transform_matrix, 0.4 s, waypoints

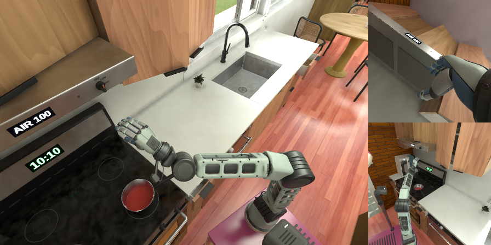R 636 464 1468, 87 49 -7, 0 14 99, 53, tips 13 6 105, 18 72 105, 3 72 105, -11 73 102, -23 74 92. Camera 215 501 1946, 56 -35 -76, -55 -84 -2
matrix: -0.498 0.001 0.867 0.636 0.859 0.141 0.493 0.464 -0.122 0.990 -0.071 1.468; gripper: 0.053; thumb: 0.013 0.006 0.105; index: 0.018 0.072 0.105; middle: 0.003 0.072 0.105; ring: -0.011 0.073 0.102; little: -0.023 0.074 0.092

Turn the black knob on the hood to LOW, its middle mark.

matrix: -0.392 -0.264 0.881 0.628 0.876 0.186 0.445 0.436 -0.281 0.947 0.158 1.608; thumb: 0.012 0.006 0.104; middle: 0.004 0.072 0.105; little: -0.024 0.074 0.092
